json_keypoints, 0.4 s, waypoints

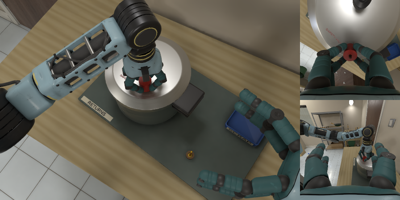R 476 -90 436, -1 100 -7, 100 1 -4, 112, tips 19 -66 131, 19 66 131, -19 66 131, -19 -66 131. L 588 132 212, 0 0 -100, 67 -74 0, 13, tips 18 15 131, 19 -14 131, -19 -14 131, -19 14 131. Base. Camera 344 -61 807, 32 24 -92, 52 -86 -5
{"right": {"points": [476.9, -209.6, 444.6, 410.0, -90.3, 439.1, 541.6, -89.5, 433.4], "thumb": [18.6, -65.9, 131.2], "index": [18.6, 65.7, 131.2], "middle": [-18.6, 65.7, 131.2], "ring": [-18.6, -65.7, 131.2]}, "left": {"points": [588.3, 132.4, 332.1, 598.8, 120.4, 212.1, 577.0, 144.6, 212.2], "thumb": [18.2, 14.8, 131.5], "index": [18.6, -14.0, 131.4], "middle": [-18.6, -14.4, 131.0], "ring": [-18.6, 14.2, 131.1]}, "base": [0.0, 0.0, 0.000]}

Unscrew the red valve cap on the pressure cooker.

{"right": {"points": [476.6, -209.6, 444.8, 409.8, -90.3, 439.1, 541.3, -89.5, 433.6]}, "left": {"points": [587.9, 132.6, 332.2, 596.5, 122.7, 212.1, 578.6, 142.5, 212.2], "thumb": [18.4, 11.9, 129.6], "index": [18.6, -8.2, 129.0], "middle": [-18.6, -4.7, 128.8], "ring": [-18.6, 7.1, 129.2]}}
